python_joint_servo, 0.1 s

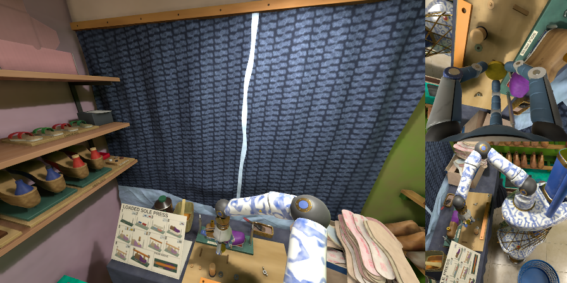R joints 52 59 66 114 114 -58 -98, 481 -20 884, 0 1 -100, 83 -56 -1, 37, tips 0 -26 146, 23 13 146, -23 13 146. Torso joints 569. Base. Head -13 21. Camera 30 130 1633, 91 -21 -36, -22 -97 0
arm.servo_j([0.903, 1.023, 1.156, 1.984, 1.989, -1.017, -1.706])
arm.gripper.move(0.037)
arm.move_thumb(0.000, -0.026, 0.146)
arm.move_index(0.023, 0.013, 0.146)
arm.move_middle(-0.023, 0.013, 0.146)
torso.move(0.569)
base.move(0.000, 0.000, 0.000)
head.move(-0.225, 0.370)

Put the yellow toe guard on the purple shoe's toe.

arm.servo_j([0.941, 1.061, 1.127, 1.853, 2.012, -1.050, -1.795])
arm.gripper.move(0.022)
arm.move_thumb(0.000, -0.022, 0.145)
arm.move_index(0.016, 0.009, 0.144)
arm.move_middle(-0.016, 0.010, 0.144)
